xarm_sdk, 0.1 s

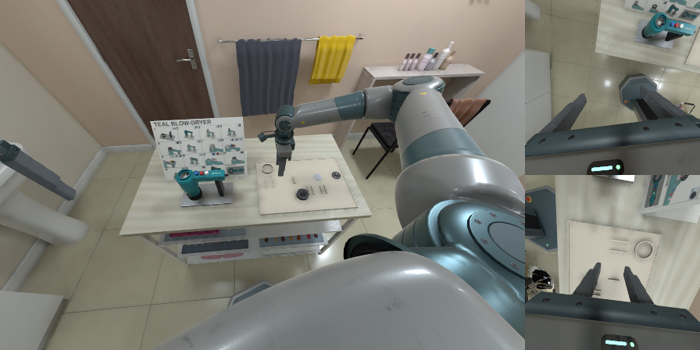R 562 -311 975, 0 0 -100, 94 -33 0, 55. L 463 329 1275, 0 0 -100, 0 -100 0, 128. Base. Head -24 52. Camera 124 -30 1583, 56 -25 -79, -40 -91 0
right.set_servo_cartesian([562.4, -310.6, 974.5, 179.9, -0.2, 70.6])
right.set_gripper_position(363)
left.set_servo_cartesian([463.2, 328.5, 1274.9, 179.9, 0.1, 0.1])
left.set_gripper_position(850)
base.move(0.0, 0.0, 0.0)
head.move(-23.8, 51.9)

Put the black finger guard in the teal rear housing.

right.set_servo_cartesian([547.1, -374.6, 955.6, 179.9, 0.0, 70.5])
left.set_servo_cartesian([463.2, 328.4, 1274.9, 179.9, 0.1, 0.1])
base.move(0.0, 0.1, 0.0)
